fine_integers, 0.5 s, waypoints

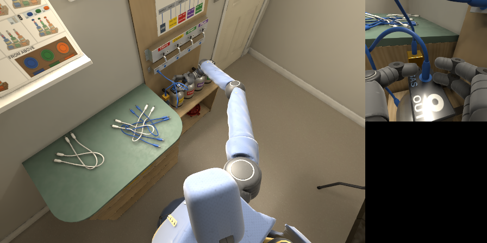R 852 -599 792, 27 93 -23, 96 -28 -1, 27, tips 0 -25 159, 15 24 161, -15 24 160. Base. Camera 154 47 1950, 32 -36 -88, -69 -72 5
85210,-59904,79205,-16125,-12030,-12667,2671,0,-2535,15948,1517,2413,16066,-1517,2358,16033,0,0,0

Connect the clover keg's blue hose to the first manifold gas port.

72378,-74409,83154,-17493,-14558,-16259,2933,0,-2748,15854,1517,2598,16055,-1517,2575,16026,11,15,4
